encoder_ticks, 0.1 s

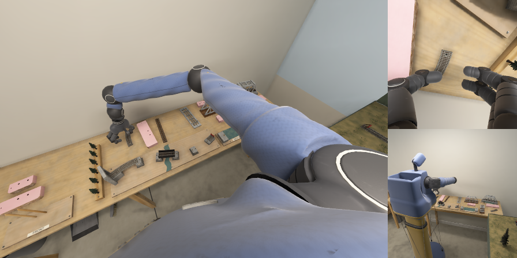R joints 77 5 -95 83 -66 -15 45, 766 244 99, 12 24 -96, -47 87 16, 40, tips 0 -32 159, 15 31 161, -15 30 160. Torso joints 914. Base. Head -21 52. Camera 129 -31 836, 57 -22 -79, -36 -93 0
2929,2111,968,2987,1292,1876,2566,40,0,-32,159,15,31,161,-15,30,160,914,0,0,2048,1809,2641

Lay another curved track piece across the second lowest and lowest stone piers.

2939,2033,962,2836,1207,1931,2649,40,0,-32,159,15,31,160,-15,30,160,914,0,0,2048,1810,2641
